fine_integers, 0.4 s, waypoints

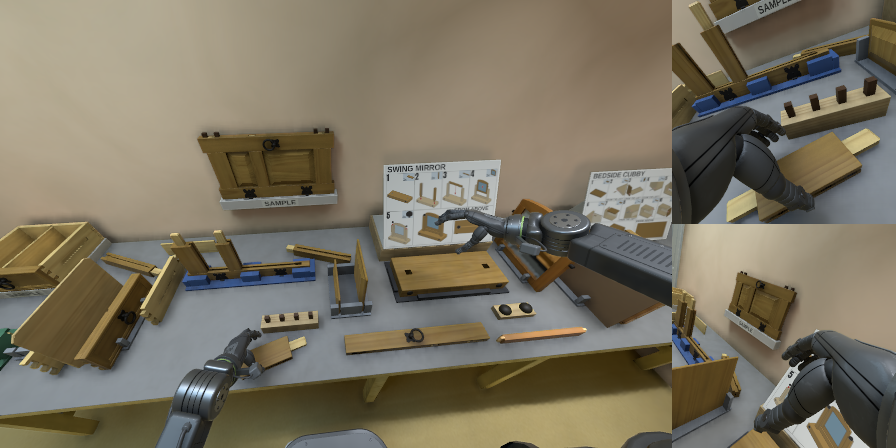R 499 -330 305, 17 55 -82, 82 39 42, 71, tips 13 -2 105, 18 81 105, 3 81 105, -11 81 102, -23 80 90. L 354 176 64, 10 -33 -94, -96 -28 0, 74, tips 12 4 104, 18 -83 105, 3 -82 105, -11 -83 102, -24 -83 88. Base. Head -5 43. Camera 134 -9 714, 73 -7 -68, -9 -100 0
49933,-33037,30512,-14197,-25038,-8794,7095,1262,-233,10456,1793,8149,10546,324,8095,10536,-1070,8140,10196,-2281,7993,8977,35357,17571,6401,23249,-17379,4165,7417,1216,428,10446,1764,-8263,10537,344,-8235,10527,-1059,-8281,10206,-2368,-8312,8840,0,0,0,-908,7509

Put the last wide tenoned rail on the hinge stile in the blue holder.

49909,-33014,30532,-14201,-25047,-8783,7224,1202,-312,10453,1797,8153,10544,328,8087,10534,-1068,8210,10189,-2376,8162,8900,35322,17490,3468,23260,-17394,4157,7060,1217,128,10546,1764,-8063,10537,344,-8135,10527,-1059,-7881,10206,-2368,-8013,8940,-1,-3,0,-903,7507
